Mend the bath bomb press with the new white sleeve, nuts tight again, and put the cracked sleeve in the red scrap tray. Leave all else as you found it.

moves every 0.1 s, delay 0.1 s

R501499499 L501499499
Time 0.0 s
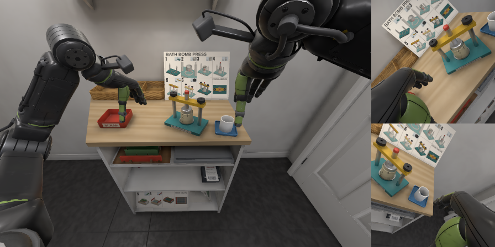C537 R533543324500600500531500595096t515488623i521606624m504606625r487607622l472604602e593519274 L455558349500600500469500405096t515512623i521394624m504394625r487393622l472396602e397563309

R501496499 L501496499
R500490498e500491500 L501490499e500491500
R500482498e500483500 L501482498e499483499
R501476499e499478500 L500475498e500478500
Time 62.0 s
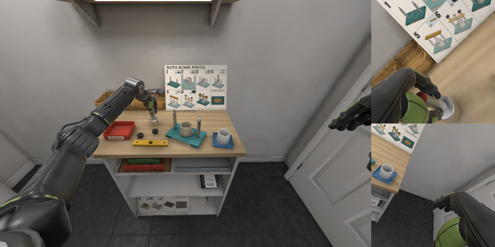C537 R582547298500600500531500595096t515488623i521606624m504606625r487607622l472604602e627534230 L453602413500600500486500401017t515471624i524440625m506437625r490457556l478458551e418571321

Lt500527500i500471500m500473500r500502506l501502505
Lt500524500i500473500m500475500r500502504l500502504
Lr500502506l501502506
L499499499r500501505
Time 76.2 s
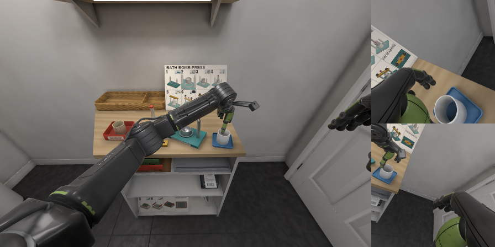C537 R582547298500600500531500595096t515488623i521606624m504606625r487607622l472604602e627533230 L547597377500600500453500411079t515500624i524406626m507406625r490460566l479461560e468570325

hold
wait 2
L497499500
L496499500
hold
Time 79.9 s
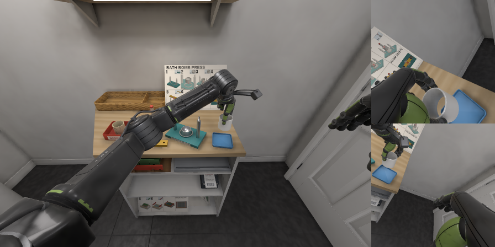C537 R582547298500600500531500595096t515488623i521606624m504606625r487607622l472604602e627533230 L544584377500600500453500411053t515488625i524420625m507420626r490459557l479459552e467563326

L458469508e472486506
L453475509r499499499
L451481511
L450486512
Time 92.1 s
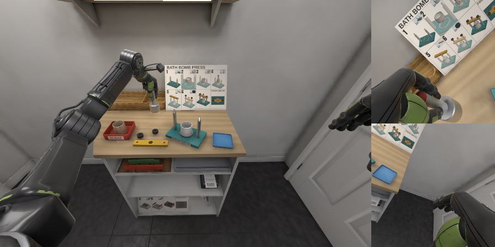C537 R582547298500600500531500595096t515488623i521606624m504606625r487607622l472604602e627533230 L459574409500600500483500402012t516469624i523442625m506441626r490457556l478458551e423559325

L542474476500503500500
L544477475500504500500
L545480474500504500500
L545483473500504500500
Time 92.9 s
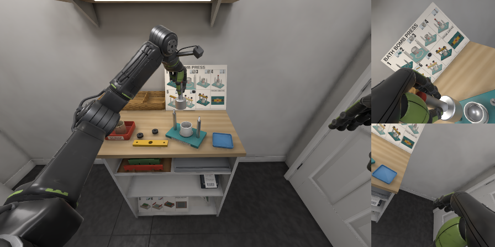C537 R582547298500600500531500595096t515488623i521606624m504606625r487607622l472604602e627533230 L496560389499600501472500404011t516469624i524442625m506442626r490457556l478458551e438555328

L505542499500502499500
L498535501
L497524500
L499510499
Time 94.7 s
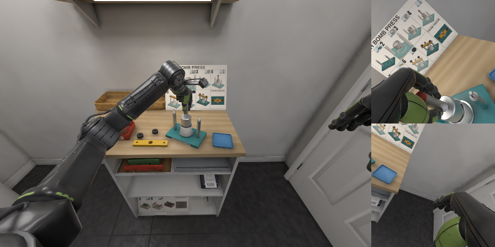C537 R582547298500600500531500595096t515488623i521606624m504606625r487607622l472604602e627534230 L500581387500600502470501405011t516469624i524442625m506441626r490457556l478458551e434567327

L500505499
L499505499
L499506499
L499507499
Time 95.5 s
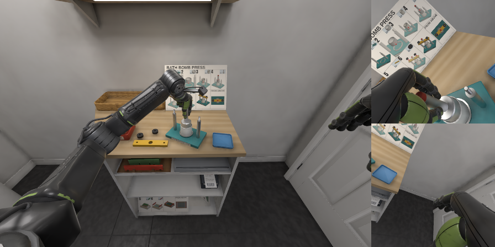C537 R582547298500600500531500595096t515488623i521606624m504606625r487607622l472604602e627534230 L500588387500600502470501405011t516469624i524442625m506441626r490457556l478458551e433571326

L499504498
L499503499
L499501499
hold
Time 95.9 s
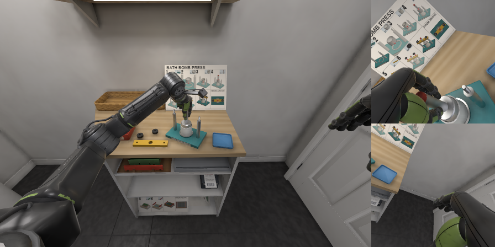C537 R582547298500600500531500595096t515488623i521606624m504606625r487607622l472604602e627534230 L500590387500600502469502405011t516469624i524442625m506442626r490457556l478458551e433572326

hold
L498501500
hold
hold
L499498499
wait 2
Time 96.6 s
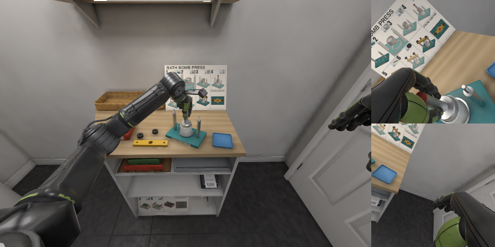C537 R582547298500600500531500595096t515488623i521606624m504606625r487607622l472604602e627534230 L500590387499600502470501405011t516469624i524442625m506442626r490457556l478458551e433572326

hold
L499498499
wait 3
L499499499t500489496i499505498m500506497
L499501499t500497499i500501499m500502499
L499502499t500501500i500499500m500499500
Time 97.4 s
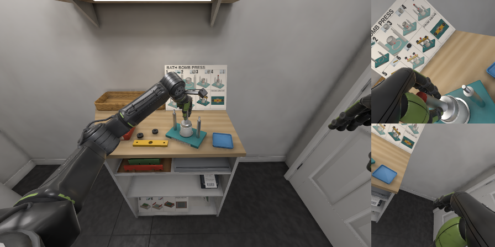C537 R582547298500600500531500595096t515488623i521606624m504606625r487607622l472604602e627534230 L500590387500600502469501405012t516469624i524442625m506442625r490457556l478458551e433572326

Lt500503500i500496500m500496500
Lt500505500i500494500m500493500r500500501
L499500500t500518500i501480500m500479499r500501502l500501501
Lt500515500i500481501m500481500r500502506l501502505
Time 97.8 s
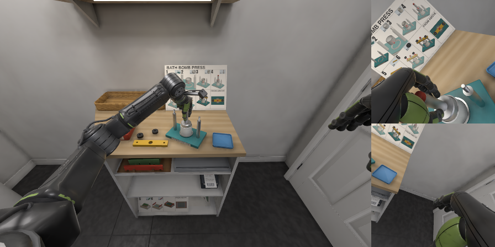C537 R582547298500600500531500595096t515488623i521606624m504606625r487607622l472604602e627534230 L500591387500600502470501405023t516474624i524437625m506435625r490457556l478458551e433573325

Lt499510500m500488500r500501504l500501504
Lm500497500l500501502
Lr500502503l500501504
Lr500502504l501501504
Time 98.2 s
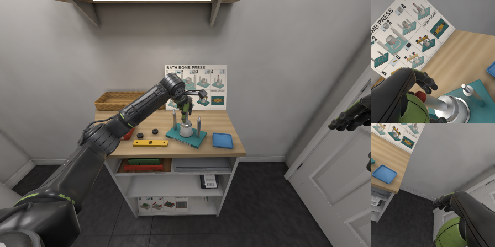C537 R582547298500600500531500595096t515488623i521606624m504606625r487607622l472604602e627534230 L500591387500600502470501405052t515487624i524420626m506419625r490459561l478460555e433573325

hold
Lr500500502l501500502
L499498499r500499501
L499495499r500499501
L499486499
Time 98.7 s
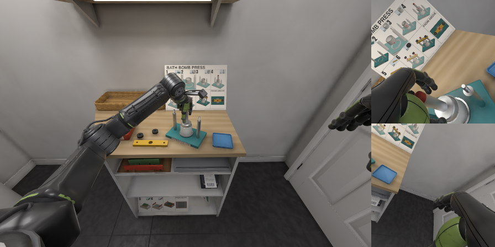C537 R582547298500600500531500595096t515488623i521606624m504606625r487607622l472604602e627534230 L500591387500600502470501405052t515487624i524420626m506419625r490461565l479461560e433573325

L499475499
L499461499500499500500
L495456498500497500500
L482469493500495500500
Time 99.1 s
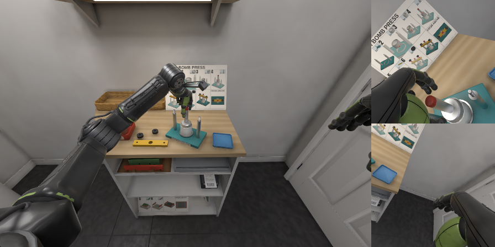C537 R582547298500600500531500595096t515488623i521606624m504606625r487607622l472604602e627534230 L500581387500600502470501405052t515487624i524420626m506419625r490460566l479461560e435568327

L468490488499493500500
L460514487499492500500
L459530487499492500500
L461536487500492500500
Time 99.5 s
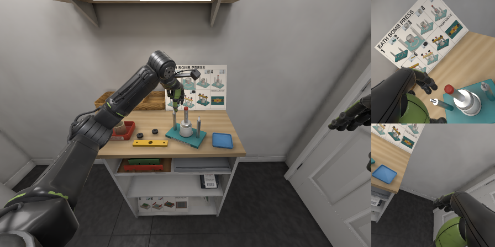C537 R582547298500600500531500595096t515488623i521606624m504606625r487607622l472604602e627534230 L488576383500600501479501402052t515487624i524420626m506419625r490460566l479461560e427567325

L463536486500493500500e462517480
L462537485499494500500e461514477
L461536484499494500500e462512474
L463535485499494500500e465510473
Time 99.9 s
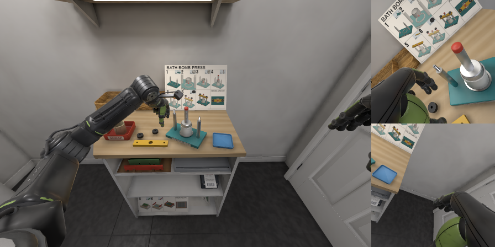C537 R582547298500600500531500595096t515488623i521606624m504606625r487607622l472604602e627534230 L472592377500600501490501401052t515487624i524420626m506419625r490460566l479461560e410575316

L466532488499494500500
L474525490499496500500
L483516493500497500500
L492507496
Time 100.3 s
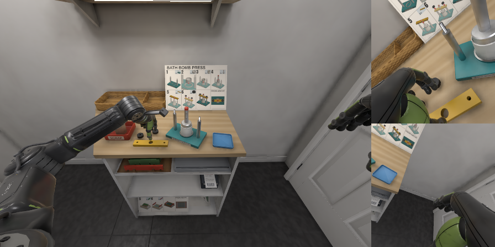C537 R582547298500600500531500595096t515488623i521606624m504606625r487607622l472604602e627534230 L458606372500600500498500400052t515487624i524420626m506419625r490460566l479461560e397578306

L497501498
hold
L500499499
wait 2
L501499499
hold
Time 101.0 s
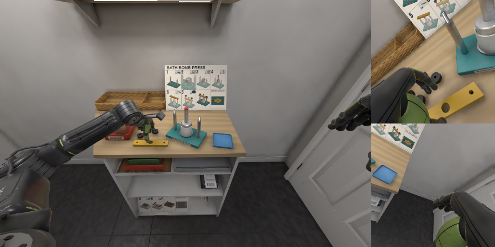C537 R582547298500600500531500595096t515488623i521606624m504606625r487607622l472604602e627534230 L456608371500600500500500400052t515487624i524420626m506419625r490460566l479461560e395578304

hold
L500501499
L500510499500501500500
L499520499
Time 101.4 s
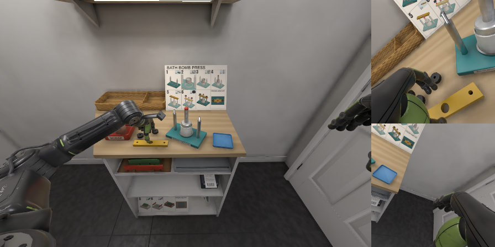C537 R582547298500600500531500595096t515488623i521606624m504606625r487607622l472604602e627534230 L456608371500600500500500400052t515487624i524420626m506419625r490460566l479461560e395578304

L498524500500501500500
L499522499
L499513499
hold
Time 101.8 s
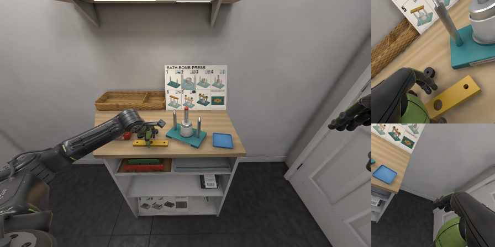C537 R582547298500600500531500595096t515488623i521606624m504606625r487607622l472604602e627534230 L456618372499600499498499400052t515487624i524420626m506419625r490460566l479461560e394581302

L500499499
hold
Lt500494500i500506500m500506500
Lt500488500i500512500m500512500
L501499499t500488500i500512500m500512500
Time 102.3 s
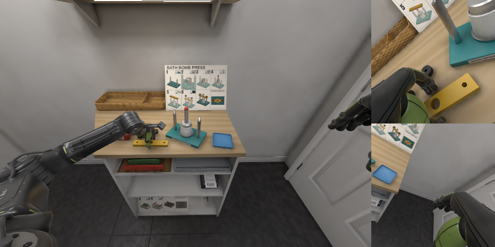C537 R582547298500600500531500595096t515488623i521606624m504606625r487607622l472604602e627534230 L456619372500600500498500400046t515484624i524423626m506423625r490460566l479461560e394581302

Lt500489500i500513500m500512500
Lt500501500i500504500m500503500
Lt501494498i499503498m500502498r500500499l500500499
L500500499t502484496i498505498m499504497r500500497l500500497
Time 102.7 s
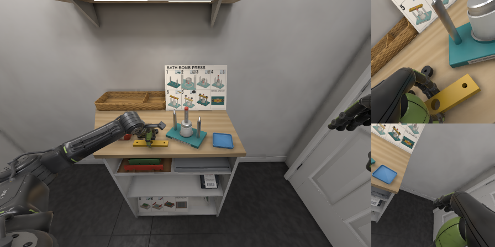C537 R582547298500600500531500595096t515488623i521606624m504606625r487607622l472604602e627534230 L456619372500600500498500400031t515479625i524433626m507432626r490460566l479461560e394582302

Lt502479495i499507498m499507497l501500497
Lt502482495i499508498r500500497
Lt502481495i499511497m500510497r500500497l501499497
hold
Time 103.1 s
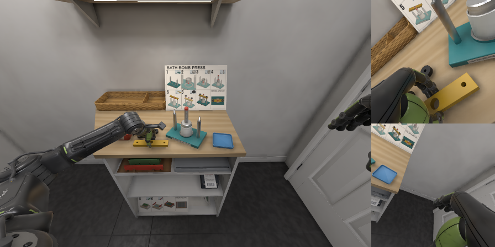C537 R582547298500600500531500595096t515488623i521606624m504606625r487607622l472604602e627534230 L456619372500600500498500400029t515476624i524432625m506432625r490460562l479461557e394582302

L500497500r500500497l500500498
L500489500r500499497l500500498
L500479500501501500500
L500466499501503500500r500499498l500499498
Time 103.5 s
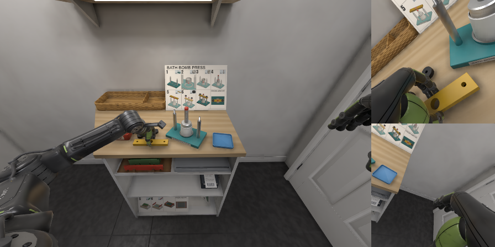C537 R582547298500600500531500595096t515488623i521606624m504606625r487607622l472604602e627534230 L456617372500600500498500400029t515476624i524432625m506432625r490460559l479460554e394581302

L501456499500504500500
L505450500500505500500
L512450502500506500500r499499499l500499499
L521455506500508500500e522487523
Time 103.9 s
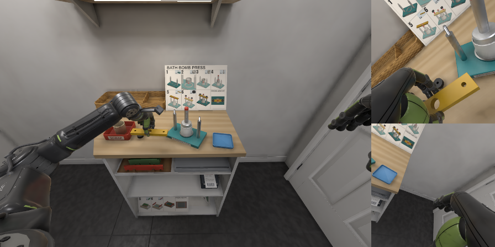C537 R582547298500600500531500595096t515488623i521606624m504606625r487607622l472604602e627534230 L457598372500600500491500400029t515476624i524432625m506432625r490459557l479459552e395577305

L530460509500509500500e528487526
L537464511500510500500r500498499
L540468512500511500500
L542471513500511500500
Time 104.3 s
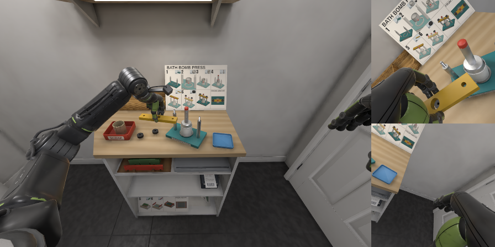C537 R582547298500600500531500595096t515488623i521606624m504606625r487607622l472604602e627534230 L471582377500600500478500403029t515476624i524432625m506432625r490457556l478459551e407571315

L542474514501510500500
L543475515501509500500
L542476515501509500500
L538480512501509499500
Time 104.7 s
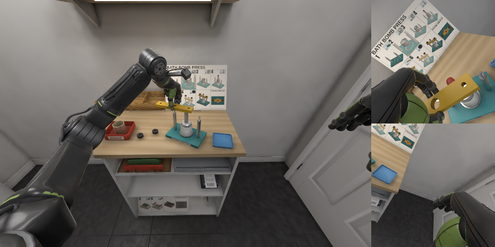C537 R582547298500600500531500595096t515488623i521606624m504606625r487607622l472604602e627534230 L489572383499600500463499407029t515476624i524432625m506432625r490457556l478459551e424565325

L532488509501508499500
L519501505500506500500
L506511501500503500500
L499510500
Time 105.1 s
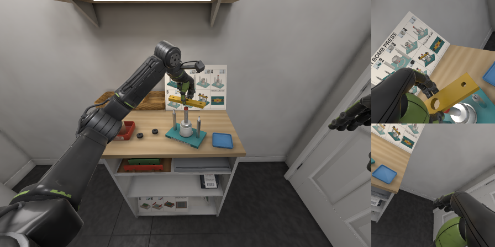C537 R582547298500600500531500595096t515488623i521606624m504606625r487607622l472604602e627534230 L501569387499600499453499412029t515476624i524432625m506432625r490457556l478459551e437560328

hold
hold
hold
L499500497
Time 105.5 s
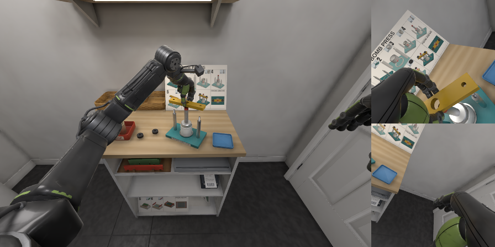C537 R582547298500600500531500595096t515488623i521606624m504606625r487607622l472604602e627534230 L501571387500600500453500412029t515476624i524432625m506432625r490457556l478459551e436562328

L498502496500501501500
L498505497
L498508498
L499510498
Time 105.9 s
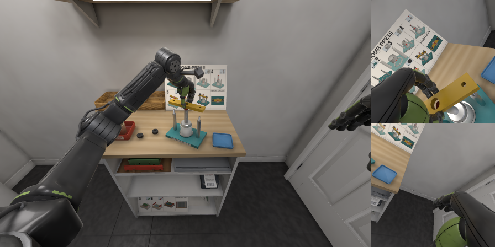C537 R582547298500600500531500595096t515488623i521606624m504606625r487607622l472604602e627534230 L500574386499600500453499412029t515476624i524432625m506432625r490457556l478459551e436563327

L499511499
L499512499
L498511499
L498507499
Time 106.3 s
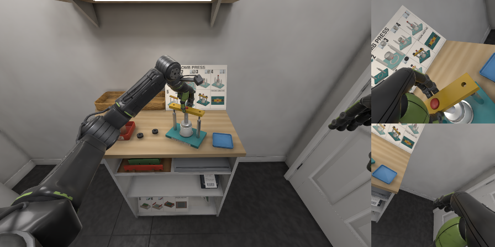C537 R582547298500600500531500595096t515488623i521606624m504606625r487607622l472604602e627534230 L500579386499600500453499412029t515476624i524432625m506432625r490457556l478459551e434567327

L499504499
L499501499t501481495
L498500499
hold
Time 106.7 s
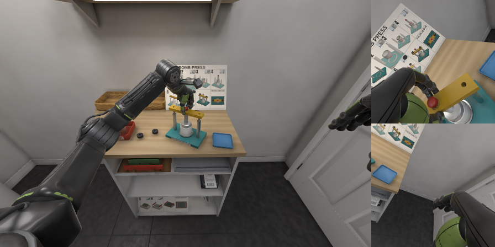C537 R582547298500600500531500595096t515488623i521606624m504606625r487607622l472604602e627534230 L500581386499600500453499412029t515476624i524432625m506432625r490457556l478459551e433568326

L499499498
L500499497
L501499498
L501499499
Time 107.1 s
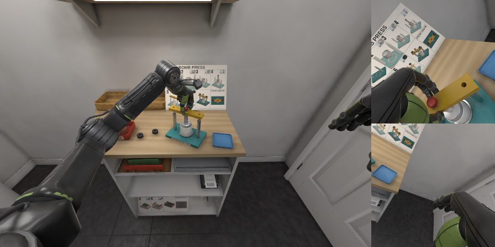C537 R582547298500600500531500595096t515488623i521606624m504606625r487607622l472604602e627534230 L500582386499600500453499412029t515476624i524432625m506432625r490457556l478459551e433569326

L501499500
L500500501
L499500501
L498499499
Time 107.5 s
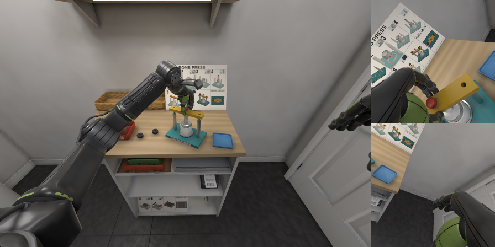C537 R582547298500600500531500595096t515488623i521606624m504606625r487607622l472604602e627534230 L500582386499600500453499412029t514476624i524432625m506432625r490457556l478459551e434569326

L498499497
hold
hold
hold
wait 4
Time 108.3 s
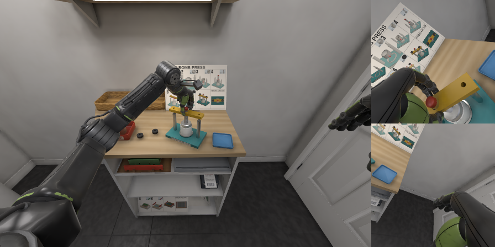C537 R582547298500600500531500595096t515488623i521606624m504606625r487607622l472604602e627534230 L500582386499600500453499412029t514476624i524432625m506432625r490457556l478459551e433569326

L499502499500499501500
L500505500501498502500
L500507500e499499500
L500507499e499500500
L499509499499500501500
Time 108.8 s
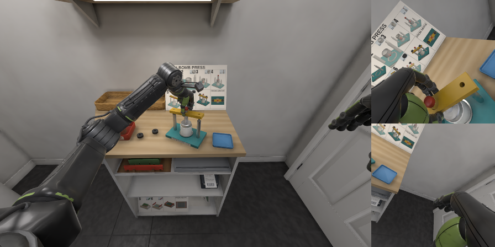C537 R582547298500600500531500595096t515488623i521606624m504606625r487607622l472604602e627534230 L500584387497600501454500411028t513476624i524433625m506432625r490457556l478459551e433569326

L499511500499500501500
L499512500
L499510499
hold
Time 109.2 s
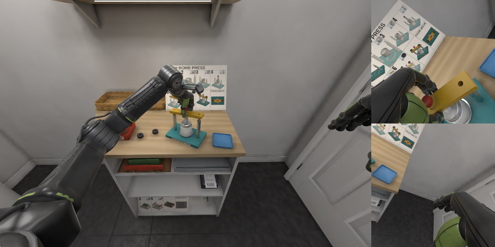C537 R582547298500600500531500595096t515488623i521606624m504606625r487607622l472604602e627534231 L500586387497600501454499411028t513476624i524433625m506432625r490457556l478459551e433570327

Lt504480495i499509498
hold
hold
L499501499502499501500
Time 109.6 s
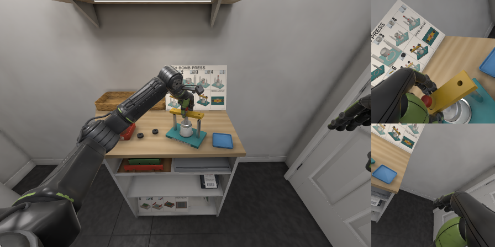C537 R582547298500600500531500595096t515488623i521606624m504606625r487607622l472604602e627534231 L500586387497600501454499411028t514476624i524433625m506432625r490457556l478459551e433570327

L499491499505499502500t503482495i499509498m499509497
L500486499505498502500t502483495
L500489498503498503500i499508498
L500494498501498502500t501485496
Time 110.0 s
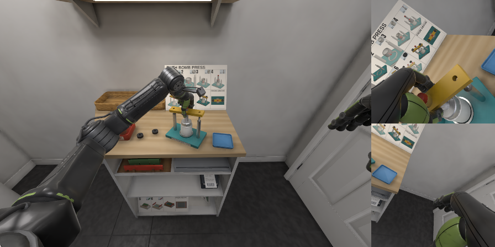C537 R582547298500600500531500595096t515488623i521606624m504606625r487607622l472604602e627534230 L500586386494600504456501410017t516470623i523437625m506438624r490457556l478459551e433570326

L500497499501498501500t500485496i499509498m500507498
hold
L499498499501499501500
L499499498501500501500t501483495
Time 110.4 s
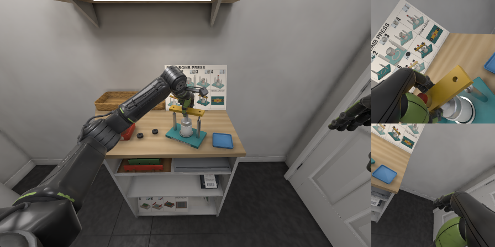C537 R582547298500600500531500595096t515488623i521606624m504606625r487607622l472604602e627534230 L500585386491599505458501409017t515470623i524438625m506438624r490457556l478459551e434569326

L500499498501501501500
L500499499501501501500
hold
L499498499
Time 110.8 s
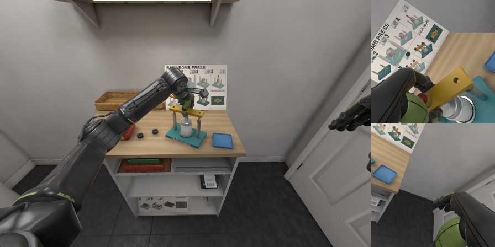C537 R582547298500600500531500595096t515488623i521606624m504606625r487607622l472604602e627534230 L500586386489599507458501409016t514470623i524438625m506438624r490457556l478459551e434569326

hold
hold
hold
hold
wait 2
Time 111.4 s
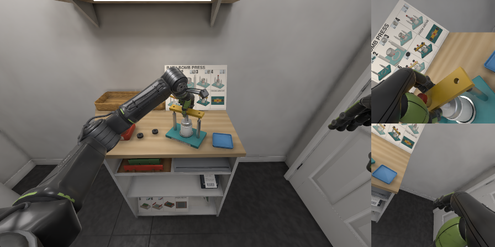C537 R582547298500600500531500595096t515488623i521606624m504606625r487607622l472604602e627534230 L500586386489599507457502410016t514470623i524438625m506438624r490457556l478459551e434569326

hold
hold
hold
hold
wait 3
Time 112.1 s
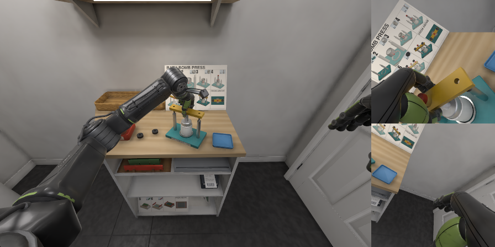C537 R582547298500600500531500595096t515488623i521606624m504606625r487607622l472604602e627534230 L500586386489599507457501409016t514469623i524438625m506438624r490457556l478459551e434569326

hold
Lt503484495i498509497
hold
hold
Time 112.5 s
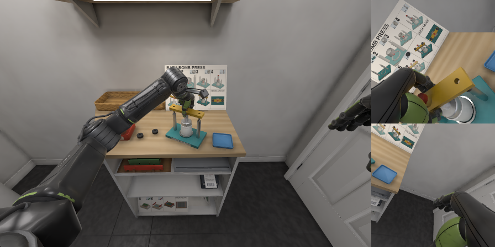C537 R582547298500600500531500595096t515488623i521606624m504606625r487607622l472604602e627534230 L500586386489599507457502409016t514469623i524438625m506439624r490457556l478459551e434569326

hold
hold
hold
hold
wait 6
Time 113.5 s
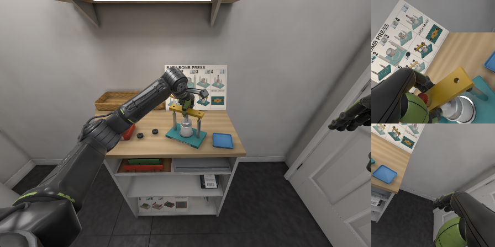C537 R582547298500600500531500595096t515488623i521606624m504606625r487607622l472604602e627534230 L500586386489599507457502409016t514469623i523438625m506439624r490457556l478459551e434569326

hold
hold
hold
hold
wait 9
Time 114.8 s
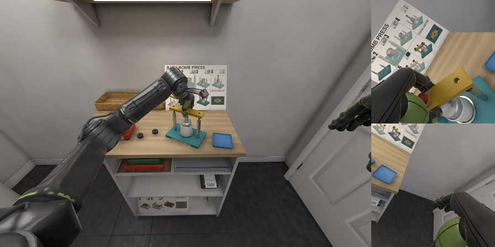C537 R582547298500600500531500595096t515488623i521606624m504606625r487607622l472604602e627534230 L500586386489599507457502409015t514469623i523438625m506439624r490457556l478459551e434569326

hold
Li499510497m500505498
hold
hold
L500498498498500501500
